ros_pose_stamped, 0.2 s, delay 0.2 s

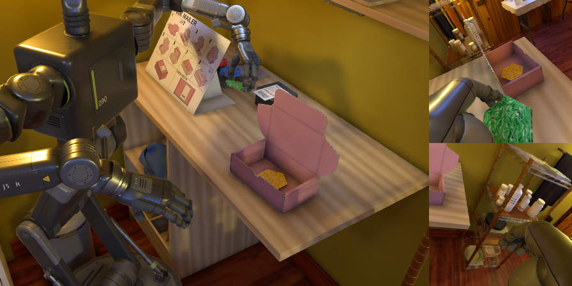R 372 -279 1130, 8 24 -97, 91 38 17, 80, tips 15 -1 124, 21 94 126, 4 95 126, -13 95 122, -28 96 107. L 285 409 1087, -9 -28 -96, -83 55 -8, 82, tips 16 0 125, 24 -98 127, 6 -96 125, -10 -43 55, -22 -42 51. Base. Camera 710 -866 1797, -30 76 -58, 92 39 4
right_pose: {position: {x: 0.3719, y: -0.2787, z: 1.1305}, orientation: {x: -0.543, y: -0.830, z: -0.126, w: 0.031}}
right_gripper: {position: 0.0801}
right_thumb: {thumb_x: 0.0152, thumb_y: -0.0007, thumb_z: 0.1243}
right_index: {index_x: 0.0209, index_y: 0.0939, index_z: 0.1258}
right_middle: {middle_x: 0.0036, middle_y: 0.0949, middle_z: 0.1257}
right_ring: {ring_x: -0.0129, ring_y: 0.0949, ring_z: 0.1219}
right_little: {little_x: -0.0281, little_y: 0.0958, little_z: 0.1067}
left_pose: {position: {x: 0.2851, y: 0.4087, z: 1.0866}, orientation: {x: 0.461, y: -0.875, z: 0.104, w: 0.108}}
left_gripper: {position: 0.0821}
left_thumb: {thumb_x: 0.0156, thumb_y: 0.0001, thumb_z: 0.1248}
left_index: {index_x: 0.0236, index_y: -0.0979, index_z: 0.1267}
left_middle: {middle_x: 0.0057, middle_y: -0.0961, middle_z: 0.1253}
left_ring: {ring_x: -0.0100, ring_y: -0.0434, ring_z: 0.0555}
left_little: {little_x: -0.0219, little_y: -0.0418, little_z: 0.0505}
base: {forward: 0.0000, left: 0.0000, turn_left: 0.000}

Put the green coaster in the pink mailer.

right_pose: {position: {x: 0.3722, y: -0.2795, z: 1.1302}, orientation: {x: -0.543, y: -0.830, z: -0.126, w: 0.032}}
right_gripper: {position: 0.0799}
right_thumb: {thumb_x: 0.0150, thumb_y: -0.0002, thumb_z: 0.1243}
right_middle: {middle_x: 0.0036, middle_y: 0.0947, middle_z: 0.1257}
right_ring: {ring_x: -0.0129, ring_y: 0.0956, ring_z: 0.1219}
right_little: {little_x: -0.0280, little_y: 0.0964, little_z: 0.1063}
left_pose: {position: {x: 0.2909, y: 0.2974, z: 1.0688}, orientation: {x: 0.351, y: -0.934, z: 0.003, w: 0.074}}
left_gripper: {position: 0.0669}
left_thumb: {thumb_x: 0.0146, thumb_y: -0.0179, thumb_z: 0.1248}
left_index: {index_x: 0.0228, index_y: -0.0943, index_z: 0.1275}
left_middle: {middle_x: 0.0058, middle_y: -0.0831, middle_z: 0.1250}
left_ring: {ring_x: -0.0101, ring_y: -0.0437, ring_z: 0.0553}
left_little: {little_x: -0.0214, little_y: -0.0418, little_z: 0.0505}
